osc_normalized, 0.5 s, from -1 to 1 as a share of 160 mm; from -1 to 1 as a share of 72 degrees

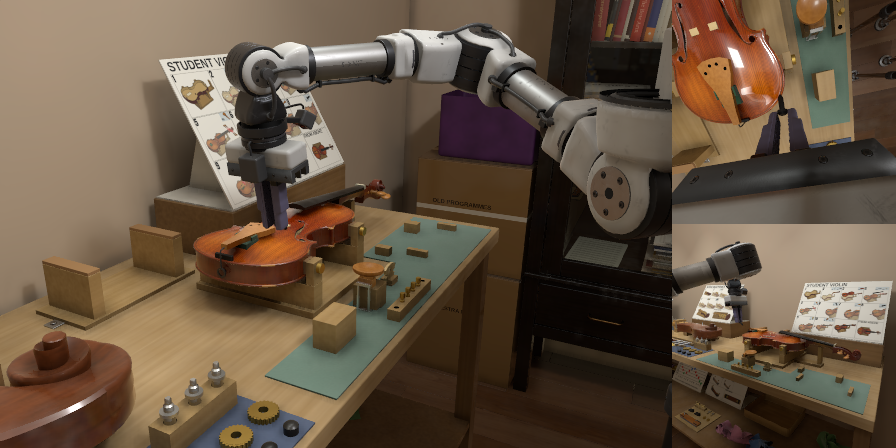R 728 -20 172, -3 -14 -99, -99 14 1, 13. Base. Camera 336 758 464, 33 -88 -33, -94 -35 0

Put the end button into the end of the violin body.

[0.535, 0.286, -0.206, -0.348, 0.048, 0.000, 0.99, 0.000, 0.000, 0.000]
